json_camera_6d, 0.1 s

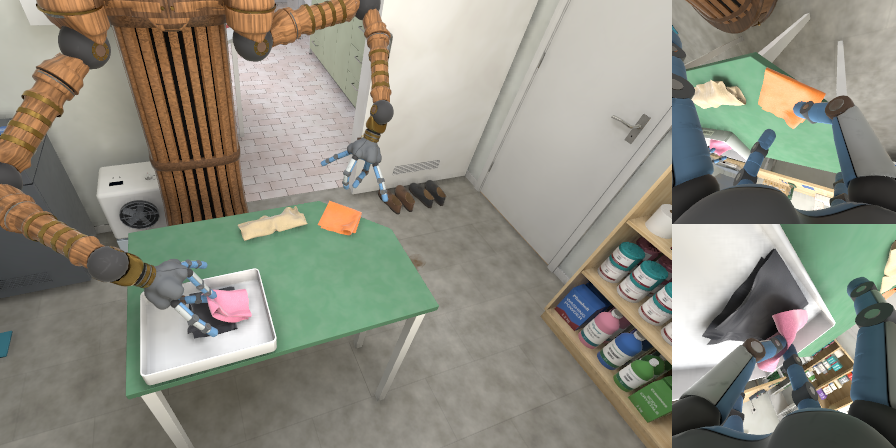R -365 205 1074, 56 40 73, 76 -60 -25, 0, tips 0 -9 181, 116 0 177, 0 9 183, -116 0 177. L 59 -150 1431, -36 85 38, 52 -15 84, 45, tips 0 32 179, 146 0 157, 0 -32 179, -146 0 157. Base. Camera 1860, 9 -70 -70
{"right": {"position": [-0.365, 0.205, 1.074], "rotation": [-0.337, -0.691, 0.639, 0.759, -0.601, -0.249], "gripper": 0.000, "thumb": [0.000, -0.009, 0.181], "index": [0.116, 0.000, 0.177], "middle": [0.000, 0.009, 0.183], "ring": [-0.116, 0.000, 0.177]}, "left": {"position": [0.059, -0.150, 1.431], "rotation": [-0.772, -0.499, 0.394, 0.524, -0.148, 0.839], "gripper": 0.045, "thumb": [0.000, 0.032, 0.179], "index": [0.146, 0.000, 0.157], "middle": [0.000, -0.032, 0.179], "ring": [-0.146, 0.000, 0.157]}, "base": [0.000, 0.000, 0.000]}

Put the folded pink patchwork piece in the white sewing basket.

{"right": {"position": [-0.367, 0.204, 1.075], "rotation": [-0.337, -0.691, 0.639, 0.759, -0.601, -0.249], "gripper": 0.000, "thumb": [0.000, 0.011, 0.168], "index": [0.116, 0.000, 0.176], "middle": [0.000, -0.024, 0.164], "ring": [-0.116, 0.000, 0.176]}, "left": {"position": [0.059, -0.150, 1.431], "rotation": [-0.772, -0.499, 0.394, 0.524, -0.148, 0.839], "gripper": 0.045, "thumb": [0.000, 0.032, 0.179], "index": [0.146, 0.000, 0.157], "middle": [0.000, -0.032, 0.179], "ring": [-0.146, 0.000, 0.157]}, "base": [0.000, 0.000, 0.000]}
